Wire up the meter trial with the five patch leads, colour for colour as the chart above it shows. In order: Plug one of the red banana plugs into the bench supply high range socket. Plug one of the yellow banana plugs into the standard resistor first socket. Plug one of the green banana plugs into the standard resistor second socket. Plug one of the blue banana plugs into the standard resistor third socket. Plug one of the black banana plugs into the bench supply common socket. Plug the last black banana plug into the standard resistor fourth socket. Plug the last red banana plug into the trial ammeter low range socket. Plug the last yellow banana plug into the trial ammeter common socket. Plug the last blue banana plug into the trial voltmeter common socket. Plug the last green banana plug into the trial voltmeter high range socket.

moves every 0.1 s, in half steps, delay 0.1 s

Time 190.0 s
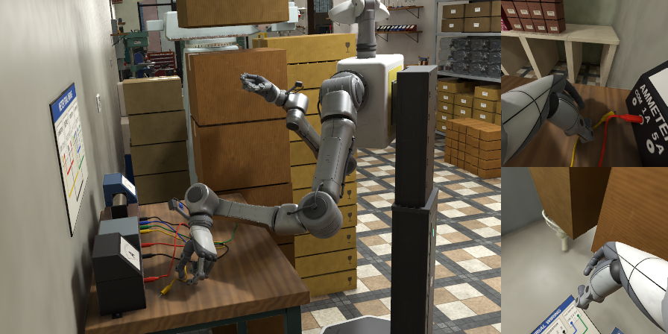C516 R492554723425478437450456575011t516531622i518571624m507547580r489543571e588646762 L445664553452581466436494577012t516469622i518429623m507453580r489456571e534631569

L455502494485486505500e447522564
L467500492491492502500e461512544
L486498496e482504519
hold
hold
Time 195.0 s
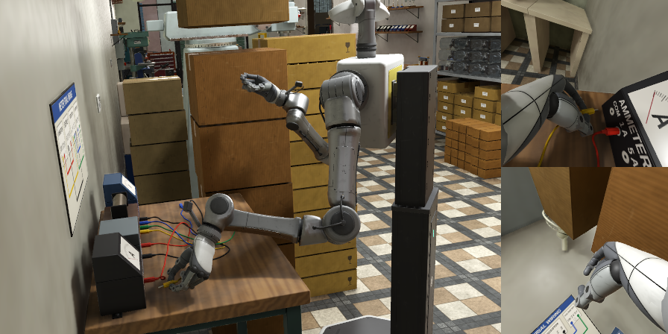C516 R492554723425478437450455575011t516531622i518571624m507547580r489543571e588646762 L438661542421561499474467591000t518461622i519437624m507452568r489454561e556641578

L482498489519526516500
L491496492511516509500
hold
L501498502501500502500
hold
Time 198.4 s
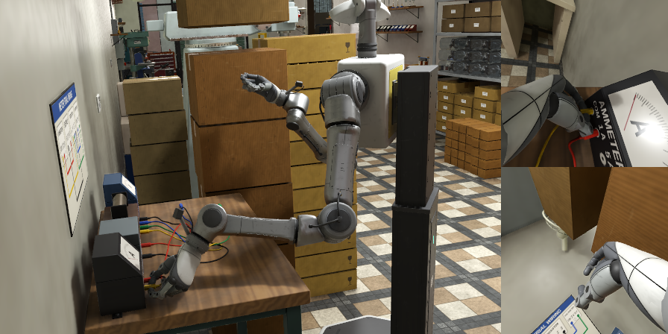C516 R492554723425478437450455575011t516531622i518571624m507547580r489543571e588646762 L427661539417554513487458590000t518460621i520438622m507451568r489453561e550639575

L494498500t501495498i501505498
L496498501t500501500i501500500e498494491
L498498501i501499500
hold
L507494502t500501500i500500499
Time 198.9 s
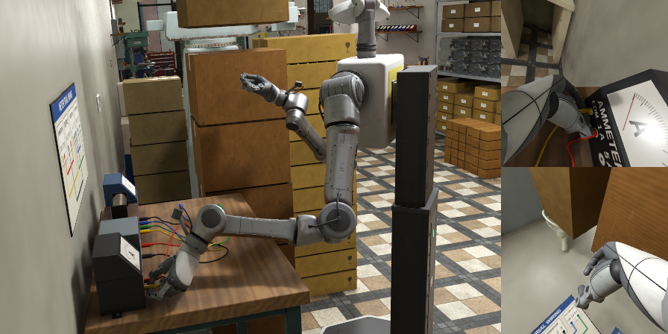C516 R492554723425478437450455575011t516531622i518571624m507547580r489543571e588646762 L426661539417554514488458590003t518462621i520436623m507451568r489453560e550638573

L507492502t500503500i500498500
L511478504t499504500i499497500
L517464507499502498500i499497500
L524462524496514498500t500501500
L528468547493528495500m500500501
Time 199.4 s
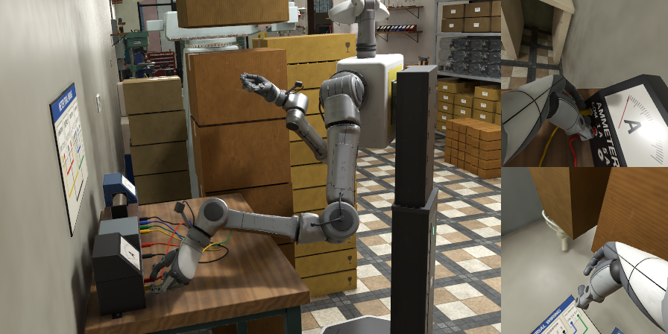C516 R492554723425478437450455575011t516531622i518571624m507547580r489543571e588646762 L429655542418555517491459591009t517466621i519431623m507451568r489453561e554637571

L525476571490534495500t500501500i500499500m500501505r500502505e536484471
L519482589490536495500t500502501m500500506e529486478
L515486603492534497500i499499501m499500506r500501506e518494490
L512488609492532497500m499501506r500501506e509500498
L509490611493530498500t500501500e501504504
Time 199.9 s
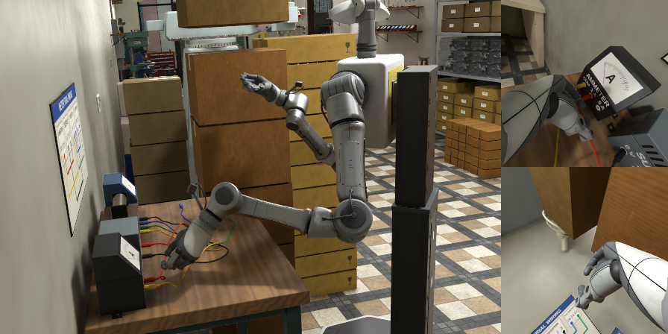C516 R492554723425478437450455575011t516531622i518571624m507547580r489543571e588646762 L434651566429561535517468593011t517468622i518430624m507452576r489455568e560635567

L507492613493526498500t500501500m500501504r500501503e492506509
L505494612493526498500e485508513
L503496611494526500500r500501501e480510517
L503496611494524500500e477510520
L503496614494522500500e471512522
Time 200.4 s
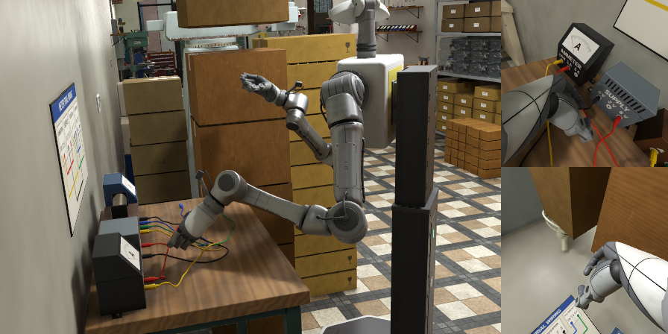C516 R492554723425478437450455575011t516531622i518571624m507547580r489543571e588646762 L435650597439565546538474589011t517468622i518430624m507453580r489457571e557638572

L502498612493522501500e467514526
L500498611493522501500e465514530
L500498611494522500500e462512533
L500498611496522501500e460512537
L500500611496522501500e459514538
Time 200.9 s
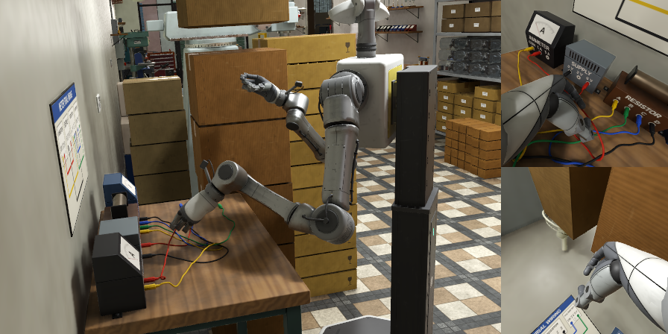C516 R492554723425478437450456575011t516531622i518571624m507547580r489543571e588646762 L435651631449568553557480580011t517468622i518430624m507453580r489457571e547641580

L499500612494522502500e457512542
L498502610493522501500e456510544
L499502609493522501500e456508546
L498504610494522502500e457506548
L498504610494524502500e455504549
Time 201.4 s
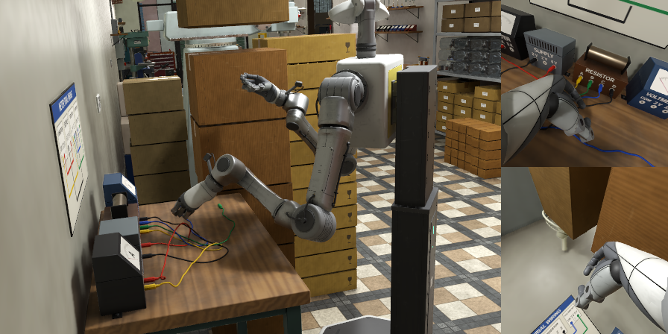C516 R492554723425478437450456575011t516531622i518571624m507547580r489543571e588646762 L434652658459571557570485569011t517468622i518430624m507453580r489457571e535644593

L496506609494526502500e455502549
L495508610494526502500e455500549
L495508610494528505500e452496549
L494510609494530505500e454492548
L491514603492532507500e453488543
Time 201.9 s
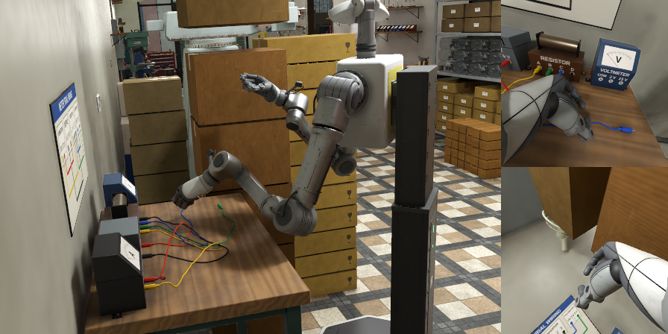C516 R492554723425478437450456575011t516531622i518571624m507547580r489543571e588646762 L432655692473574561588493548011t517468622i518430624m507453580r489457571e523644606

L490518596492534507500e454482535
L488524574492536507500
L486526551494532508500
L491518523497520505500
hold
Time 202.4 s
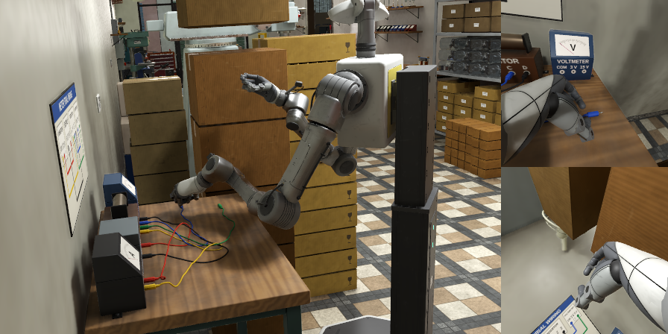C516 R492554723425478437450456575011t516531622i518571624m507547580r489543571e588646762 L429661707484577562597500524011t517468622i518430624m507453580r489457571e513640611

L503498497
hold
L498500501
L486512515
L478524527
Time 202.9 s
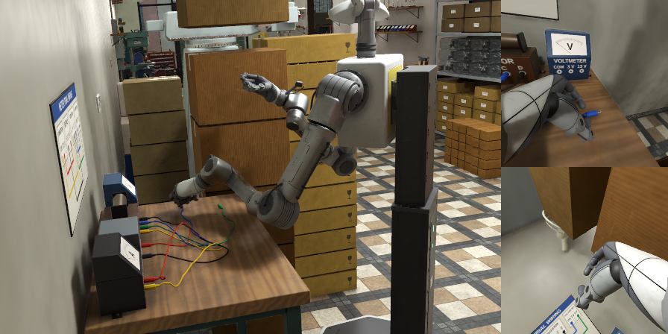C516 R492554723425478437450455575011t516531622i518571624m507547580r489543571e588646762 L428662708484577562597500524011t517468622i518430624m507453580r489457571e513640613

L483528523
L491524511
L500518503
L502512499
hold
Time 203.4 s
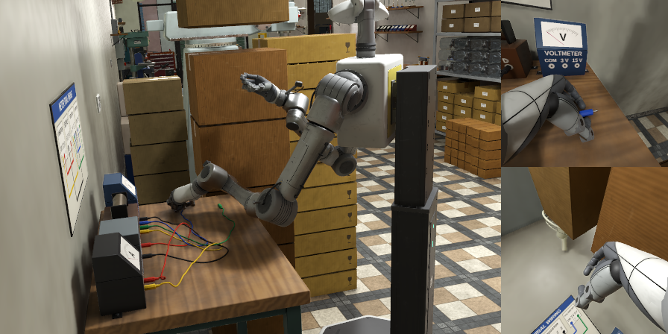C516 R492554723425478437450455575011t516531622i518571624m507547580r489543571e588646762 L425668711484577562597500524011t517468622i518430624m507453580r489457571e513640617

hold
hold
Lt500498500i500503500
Lt501496500i501505500
hold
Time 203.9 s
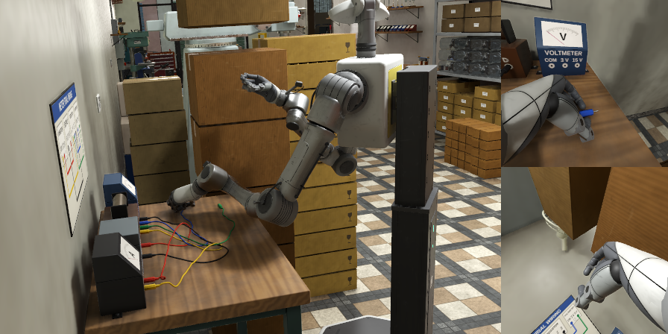C516 R492554723425478437450456575011t516531622i518571624m507547580r489543571e588646762 L425669711484577562597500524008t517467622i518432624m507453580r489457571e513640617

Lt500496501i500505500
Lt500497501i500505500
Lt500496500i500505500
Lt501495500i501505500
Lt500498500i500502499
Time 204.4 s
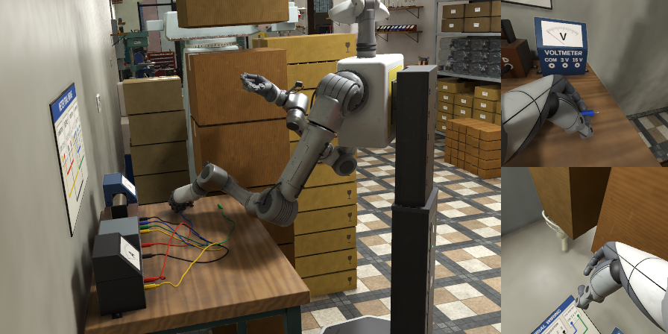C516 R492554723425478437450455575011t516531622i518571624m507547580r489543571e588646762 L425669711484577562597500524002t517463622i519438624m507453580r489457571e513640617

Lt500494498i501506497m500500499r500499498
Lt501490497i502510495m500500496r500500497
Lt501488496i502512494r500500497
Lt501489497i502511495m500500497r500500497
Lt501489497m500500497r500500497
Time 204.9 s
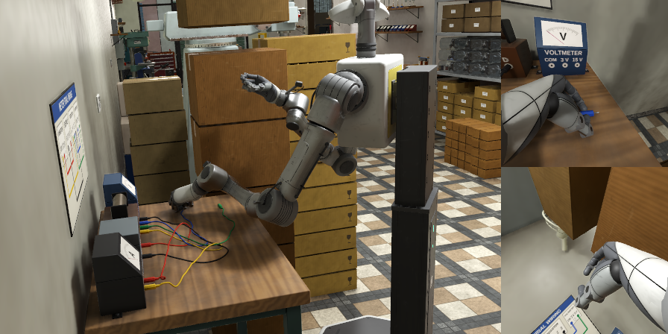C516 R492554723425478437450455575011t516531622i518571624m507547580r489543571e588646762 L425669711484577562597500524000t518462622i519439623m507453576r489457568e513640617

Lt501489497m500500497r500500497
Lt501489497m500500497r500500497
L502492499t501489497m500500497r500499497
L502472499t501489496m500500497r500499497e485492495
L500458500502492499500t501491497i501509496m500500497e484492503
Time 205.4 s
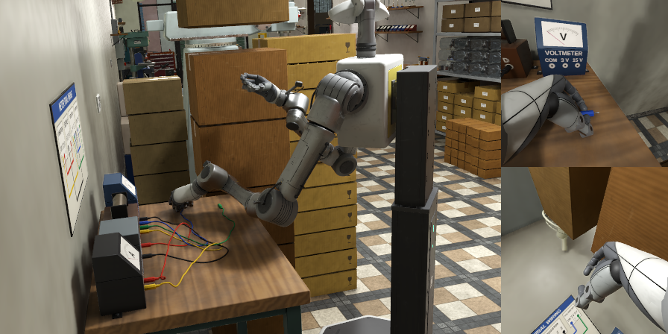C516 R492554723425478437450456575011t516531622i518571624m507547580r489543571e588646762 L425665711484577562597500525000t518462622i520439624m507453570r489456562e512640617

L502462499502478493500t500494498i500506497m500499497r500499498
L502468496502468490500t500495498
L500472494502464490500t500494498i501507497m500499499r500498499
L499476493503464492500t501492497i502508496
L496480490503464492500t501491497i502509496
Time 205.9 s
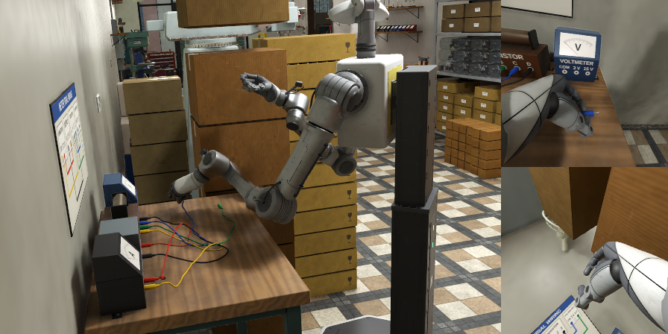C516 R492554723425478437450456575011t516531622i518571624m507547580r489543571e588646762 L424658710473576559586492550001t518462622i519439624m507452568r489454561e513641626

L495484485503464492500t501490496i502510495
L493484485503464492500t501489496i502511494e498496544
L491486484505464493500t501489496e494494539
L490488482505464493500t501489496e484488527
L489490481506464492500t501491497i501508496e476484521
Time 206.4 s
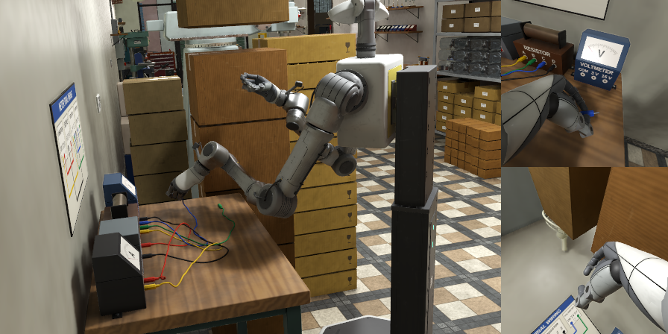C516 R492554723425478437450456575011t516531622i518571624m507547580r489543571e588646762 L420654705459576551562482577000t518462622i520440623m507452568r489453561e513641636

L486492481508464493500t501490496i501509495e478484524
L486494481508462493500t501489496i501510495e474482519
L486494481507464496500t501491497i500509496e476480521
L483496478507464496500t501490496e485484529
L482498479509464495500t501491497e490486535
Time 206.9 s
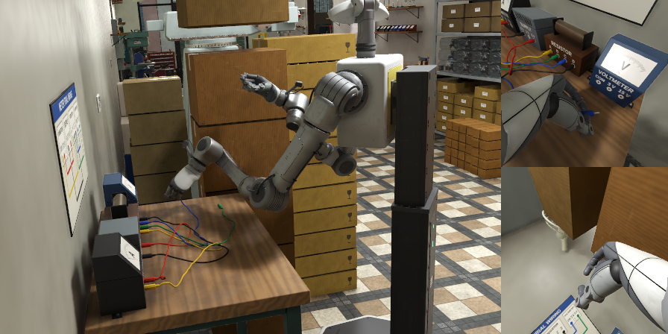C516 R492554723425478437450456575011t516531622i518571624m507547580r489543571e588646762 L416654699448575542534474590000t518462622i519439624m507452568r489453561e508637641

L481502482507464496500t501492497i502508496e489486536
L480502480509464498500t500495499i501505498
L479504481509464498500t500495499
L477506483509464498500t500495499m500500501
L478508484510464499500
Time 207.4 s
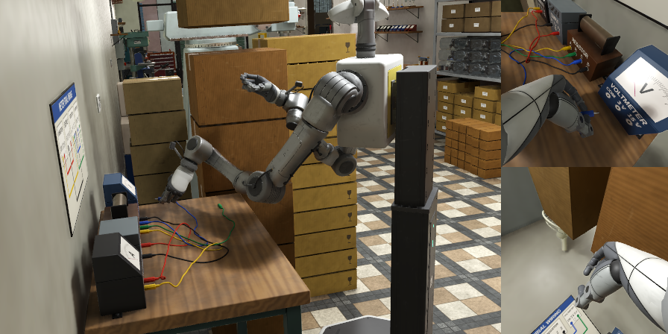C516 R492554723425478437450456575011t516531622i518571624m507547580r489543571e588646762 L409655693438573529502465594001t518462623i519439624m507452568r489453561e505633650

L477510483508464501500r500501501
L471514485508468501500
L463522485508472501500t501494498i501506497
L467518486506478500500
L485506492t501493498i501507497
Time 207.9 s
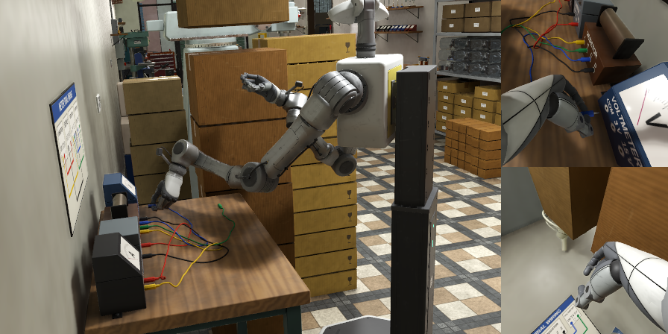C516 R492554723425478437450456575011t516531622i518571624m507547580r489543571e588646762 L400660689432571516476458588001t518462623i519439624m507452569r489454562e500626658

Lt501491497i502508496m500500499r500499499
Lt501494498i501506497
L503498500m500500501
Lm500500501r500500501
hold
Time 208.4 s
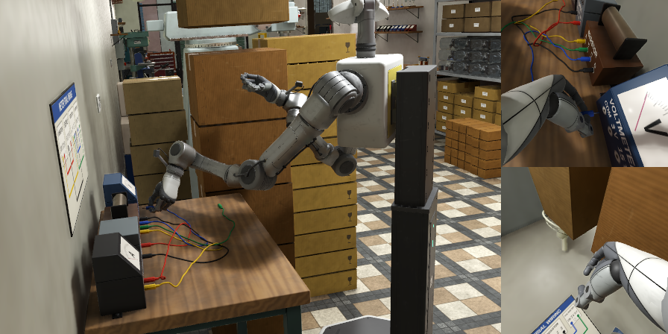C516 R492554723425478437450456575011t516531622i518571624m507547580r489543571e588646762 L400660689432571515475458587000t518462622i519439624m507452569r489453561e500626658

hold
hold
L502498499
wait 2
L502498499
hold
L500498497
L496496495500496500500
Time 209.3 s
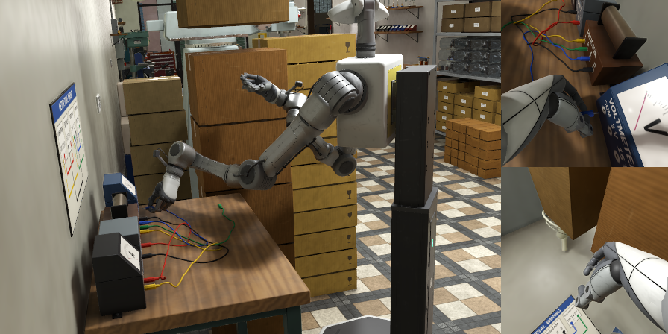C516 R492554723425478437450456575011t516531622i518571624m507547580r489543571e588646762 L399660689432571515475458587000t518462622i519439624m507452569r489454562e500625658

L490496495502492499500
L490498495502492499500
L492498497
L495496497
L495498497
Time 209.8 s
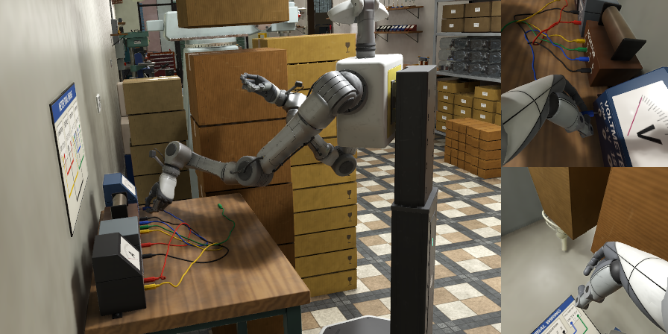C516 R492554723425478437450456575011t516531622i518571624m507547580r489543571e588646762 L397660688432572513471458586000t518462622i519439624m507452569r489453562e497622660

L496498498
L499496498
L499496498
hold
hold
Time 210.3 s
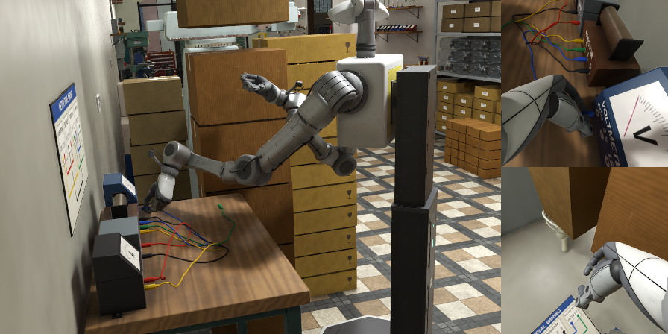C516 R492554723425478437450456575011t516531622i518571624m507547580r489543571e588646762 L396660687432572513471458586000t518462622i519439624m507452569r489453562e496622660

L502498499t500493498i501507497
Lt501491497i502509496
L499500498t501487495i502513493
L496500498t501489496i502511495m500500499r500500499
L492498497t501487495i502512493
L492498497t502485494i503514492
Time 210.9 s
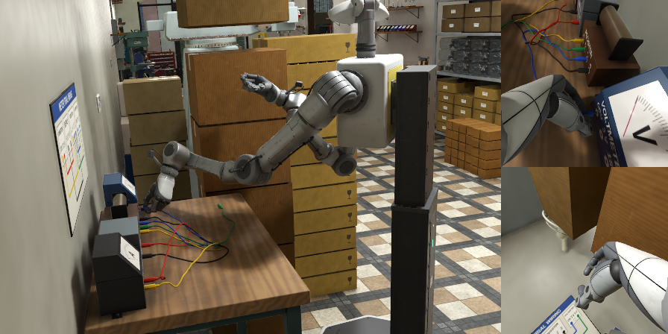C516 R492554723425478437450456575011t516531622i518571624m507547580r489543571e588646762 L395660687432572513471458586000t518462622i519440624m507452569r489453561e496621660

L495500497t502483493i504516491
Lt502480492i504518490
Lt502478491i504519489
Lt502477490i504520488
L497500497t502477490
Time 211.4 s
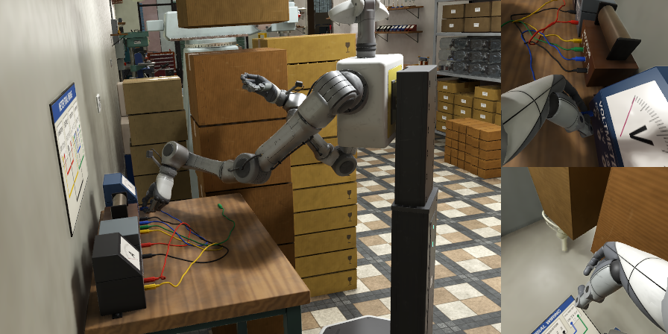C516 R492554723425478437450456575011t516531622i518571624m507547580r489543571e588646762 L394660687431572513471458586000t518462622i519440623m507452568r489453561e495621660

L495500497t502478490r500500499
L492500497t503478490
L489502496t503478490
L486502493t503478490
L488502495t502478490
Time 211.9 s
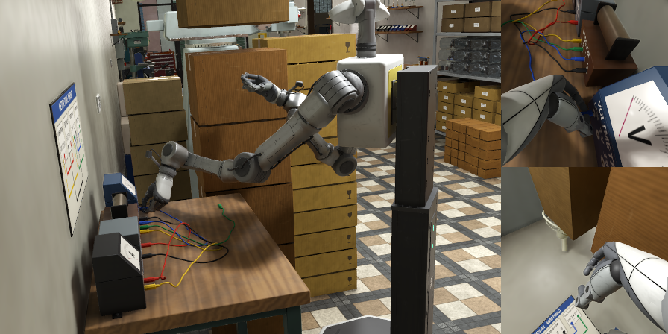C516 R493554723425478437450455575011t516531622i518571624m507547580r489543571e588646762 L393660687431572512471458586000t518461622i520440623m507452568r489454560e494619661

L488502495t502478490
Lt502478491
L493504498t502478491
Lt502478491
L496504498t502478490
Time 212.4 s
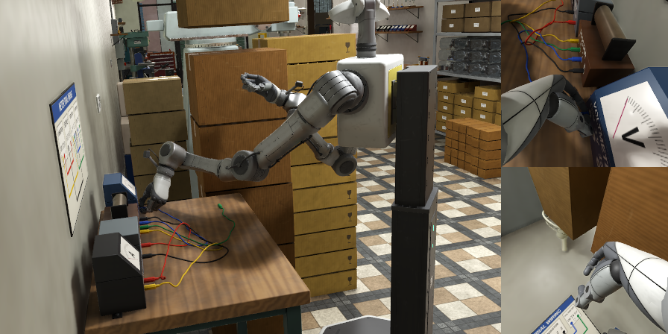C516 R492554723425478437450455575011t516531622i518571624m507547580r489543571e588646762 L392660687431572512471458586000t518462622i520440623m507452568r489454560e494618661

Lt502478490
Lt501484494i502515492
L499504498t500495499i500505498
L502502499t500501500i499500500
L502500499i498499500
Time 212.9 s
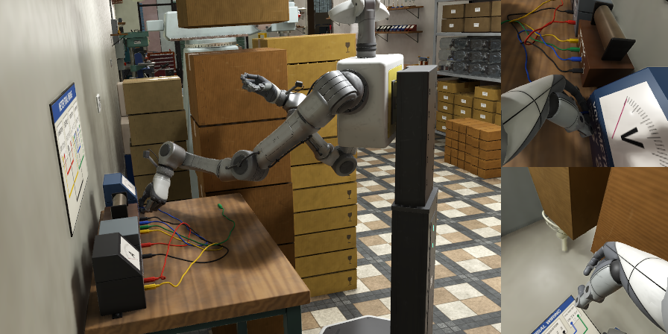C516 R492554723425478437450456575011t516531622i518571624m507547580r489543571e588646762 L391660686431572512471458586000t518462622i521440623m507452568r489454560e494618661

L504500502t500501500i500499500
Lt500501500i500498500
L507500502t499503500i499496500
L513500502500504500500t499506500i498492500m500501504r500501504
L514502504498506501500i498492500m500501506r500503507
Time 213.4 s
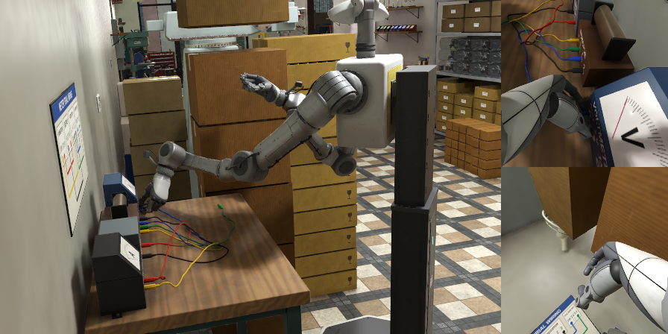C516 R492554723425478437450456575011t516531622i518571624m507547580r489543571e588646762 L392660687432572513471458586005t517465622i520436623m507452568r489454560e495620660

L514502504498506501500t500502500i499496500m500500506r500503508
L514504504500504503500t500499500m500500507r500501508
L510502502m500500506r500500507
Lr500500506
Lr500500504
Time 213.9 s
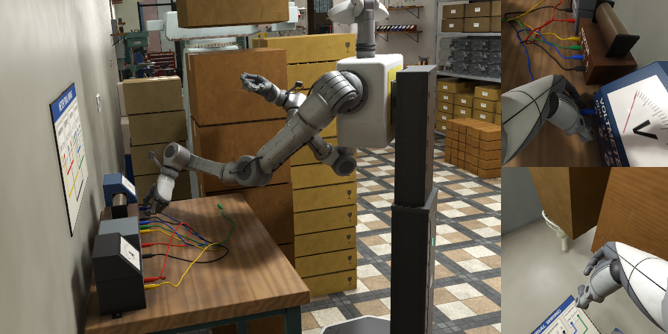C516 R492554723425478437450455575011t516531622i518571624m507547580r489543571e588646762 L395661688431571515476458587010t517468622i518430623m507453579r489457572e497622659

Lm500500501
hold
Lr500499499
Lt501496500i500503500r500500497
Lt501495500i500504500
Lt501495500i500504500
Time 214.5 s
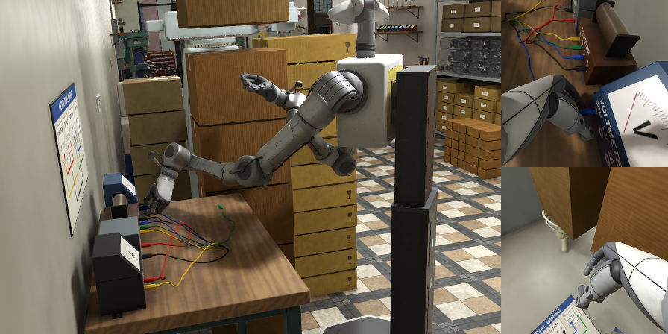C516 R492554723425478437450456575011t516531622i518571624m507547580r489543571e588646762 L395661688431571515475458587005t517464622i518433623m507453580r489457572e497622659

Lt501495500i501505500
Lt501495500i501505500
Lt500501500i501505500
Lt500495498i500504498r500500499
Lt502486495i502512494m500500497r500500497
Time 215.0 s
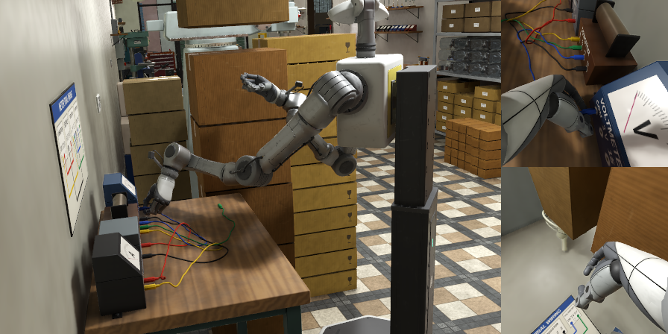C516 R492554723425478437450456575011t516531622i518571624m507547580r489543571e588646762 L395661688431571515475458587001t517463623i519437624m507453580r489457571e497622659

Lt503477491i504519489r500500497
Lt502477490i504520488m500500496r500500497
Lt502478490m500500497r500500497
Lt502478490m500500497r500500497
Lt502479490m500500497r500500497
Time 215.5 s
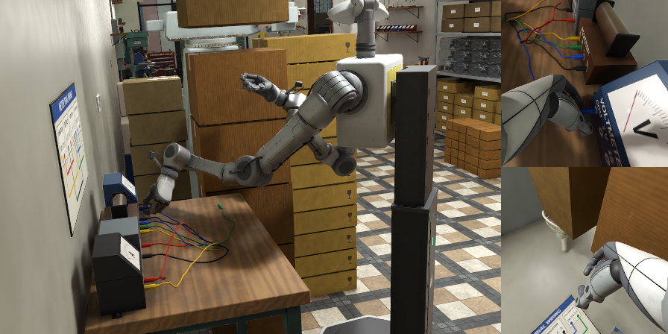C516 R492554723425478437450456575011t516531622i518571624m507547580r489543571e588646762 L395662688431571515475458587000t518459622i519438623m507453575r489457567e497622659

Lt502479490m500500497r500500497
Lt502479490m500500497r500499497
Lt502479491m500500497r500499497
L502496499t502479491m500500497r500499497
L500496497t502479491m500499497r500499498
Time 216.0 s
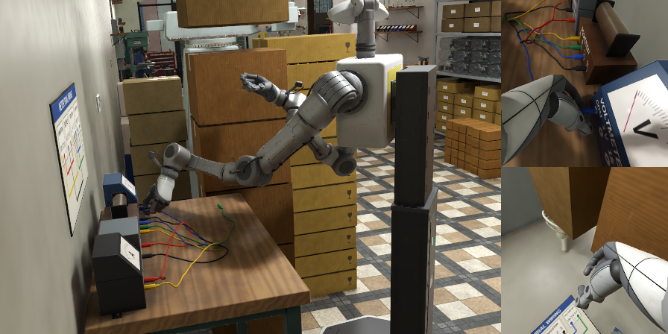C516 R492554723425478437450456575011t516531622i518571624m507547580r489543571e588646762 L395661688431571515475458587000t518459622i519438623m507453569r489455562e497622659

L497496497t502479490
L493496495t502479490m500499499r500498499
L492496497t502479491
L490496495t502479491
L489496494t502479492
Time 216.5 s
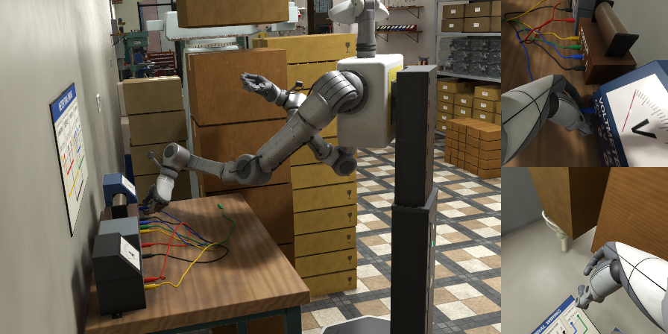C516 R492554723425478437450456575011t516531622i518571624m507547580r489543571e588646762 L394662688431571515475458587000t518459621i519438623m507452568r489453560e496621660

L489498494t502479491
Lt502479492
Lt502479491
Lt502479491
Lt502480490i503517490
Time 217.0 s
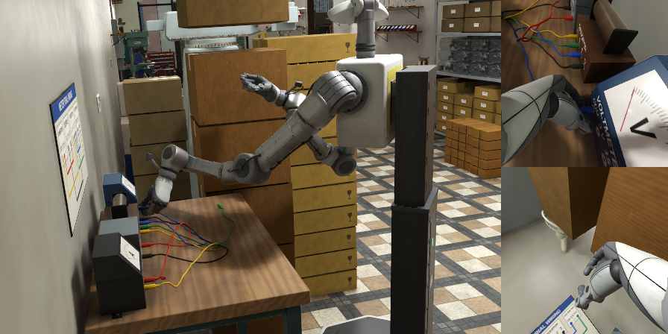C516 R491555724425478437450456575011t516531622i518571624m507547580r489543571e588646762 L392664688432571515475458587000t519455621i520444621m507451567r489453560e495621660

Lt502481491
Lt502481491
L500486494t501487494i502510494m500501503r500501502
L499490496t499501498i499498499m500501506r500501505
L500494497t498512500i498488501m500503509r500504508
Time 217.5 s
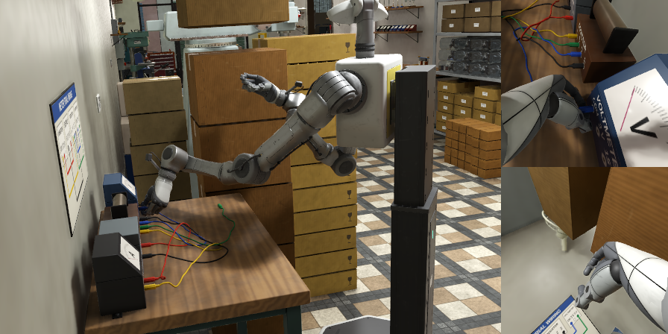C516 R492554723425478437450456575011t516531622i518571624m507547580r489543571e588646762 L392663688431571515475458587000t519455622i522443622m507453569r489454562e495620660

L503494497t497514501i496486502m499500511r500502507
L504498499t498513501i497488502m499499510r500501508
L506502500t499506500i498496501r500500507
L508496501t500501500m500499506
L513490500i500502500m500499505
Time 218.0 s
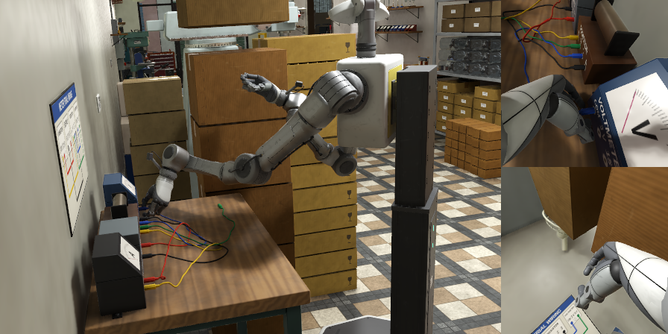C516 R492554723425478437450456575011t516531622i518571624m507547580r489543571e588646762 L394662688431571515475458587014t516471622i518428624m506453581r489457574e496621660

L511490498
Lt500499500m500500499
Lr500500499
Lm500500498r500500498
Lm500500498
L504492499r500500498
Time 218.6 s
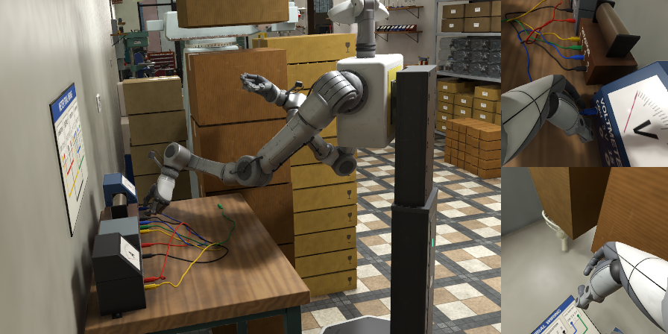C516 R492554723425478437450456575011t516531622i518571624m507547580r489543571e588646762 L395661688431571515475458587012t516469622i518430624m507453581r489457573e497622660

L507484499
L511474501
L515464503500502500500
L526464506496512498500
L539468506493524498500
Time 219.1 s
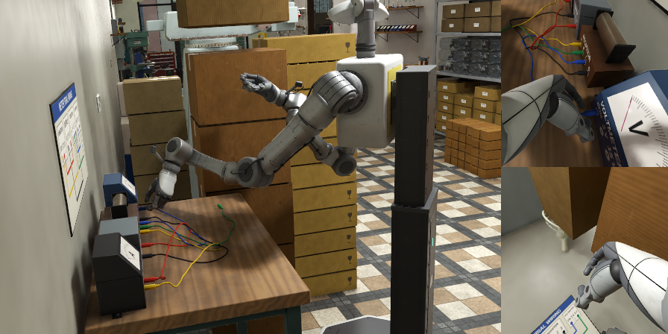C516 R492554723425478437450456575011t516531622i518571624m507547580r489543571e588646762 L398655689432572517478459589012t516469622i518430624m507453580r489457572e499625658

L548476506492532497500
L552482505490534498500
L556486507490534498500
L559488507490534498500e528532462
L563490509492534499500e528530460
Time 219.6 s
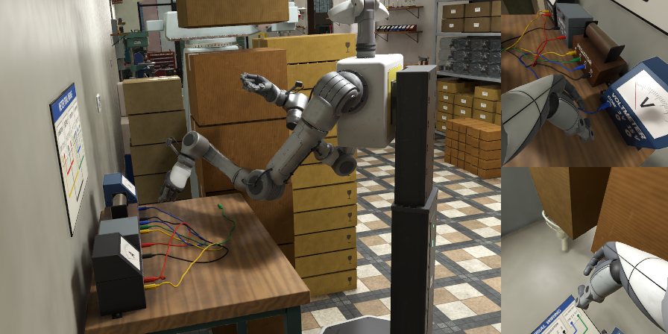C516 R492554723425478437450455575011t516531622i518571624m507547580r489543571e588646762 L415650692442575532509468594012t516469622i518430624m507453580r489457572e507635649

L567494511490534501500e531530460
L572496509490534501500
L572496509490534501500
L572498509490536501500
L572500509491536502500
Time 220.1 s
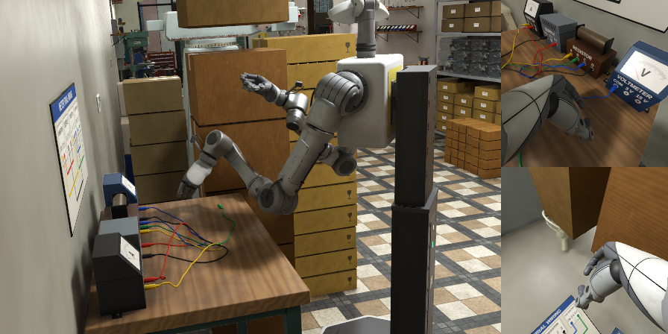C516 R492554723425478437450455575011t516531622i518571624m507547580r489543571e588646762 L433649695453578540537476590012t516469622i518430624m507453580r489457572e517643638

L570504511491534502500e527518455
L570506511491534502500e525514455
L567506511493534504500e525514455
L565508508491534505500e523512453
L559510507491534505500e519508452
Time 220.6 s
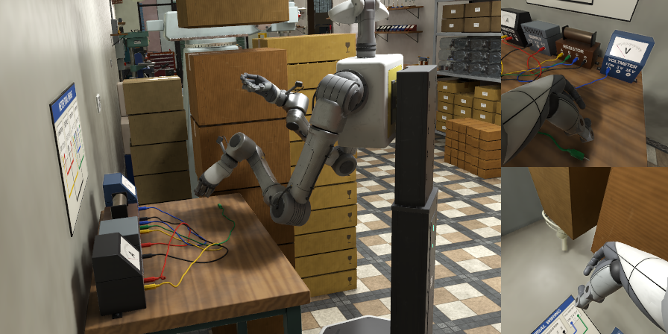C516 R492554723425478437450455575011t516531622i518571624m507547580r489543571e588646762 L453652698465581547567486573012t516469622i518430624m507453580r489457572e525647626

L555512508494534505500
L549514508494536505500
L544516505492536507500
L535518504495534507500
L527520503495534507500e496490443
